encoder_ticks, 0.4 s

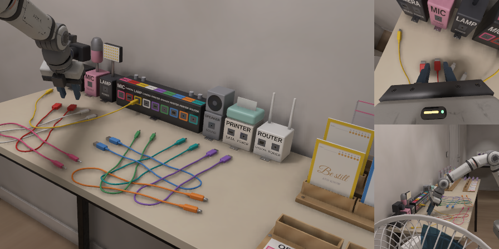R joints -5 21 99 2 32 -5, 679 64 51, 47 7 -88, 15 -99 1, 34. Torso joints 271. Camera -368 -555 508, 89 21 -41, 27 -96 8
1986,2286,3178,2076,2407,1988,34,271

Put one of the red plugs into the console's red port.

1983,2297,3184,2060,2392,2020,30,271
